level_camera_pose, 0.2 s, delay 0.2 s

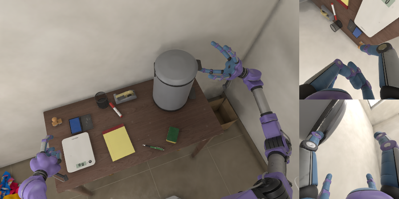R 354 974 753, -91 -37 17, 36 -93 -7, 195, tips 0 -111 178, 109 0 179, 0 109 179, -109 0 179. L -461 1163 325, -2 56 83, 15 82 -56, 100, tips 0 60 179, -26 0 113, 0 -60 179, -6 0 159. Camera 1434, 2 89 46, 100 -2 0
R588744438409463517536407493195t500500500i500500500m500500500r500500500 L385791331498556583515582444100t500500500i500500500m500500500r500500500

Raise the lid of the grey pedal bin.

R586726437412454512545411491195t500503501 L379798337490557581494581442100r513500493
